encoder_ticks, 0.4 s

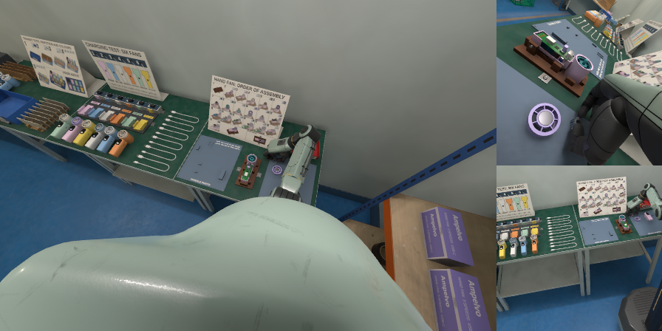R joints 7 29 64 37 -97 -94, 628 55 814, 1 0 -100, -1 100 0, 5, tips 23 38 128, 24 71 130, 8 52 86, -13 49 76. Torso joints 686. Base. Head 19 60. Camera 93 21 1649, 47 16 -87, 32 -95 0
2124,2376,2781,2466,948,976,5,23,38,128,24,71,130,8,52,86,-13,49,76,686,0,0,2048,2261,2731

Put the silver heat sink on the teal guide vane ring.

2124,2375,2803,2468,931,989,0,23,41,127,24,67,129,8,53,80,-13,50,71,686,0,0,2048,2259,2731
